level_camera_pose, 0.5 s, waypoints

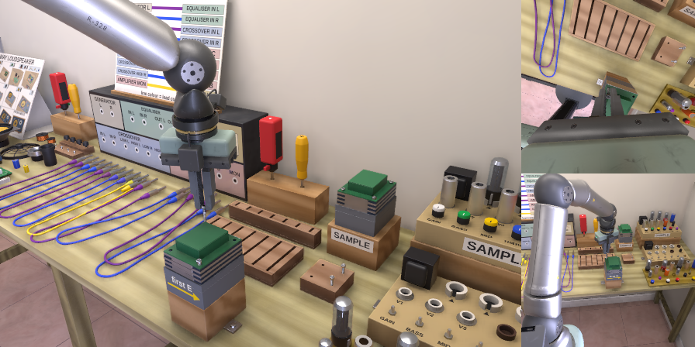R -104 347 658, 1 100 5, 98 0 -22, 8. Camera 539, -1 41 91, 100 3 0
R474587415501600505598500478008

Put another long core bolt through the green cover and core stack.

R474590414501600505598500478000
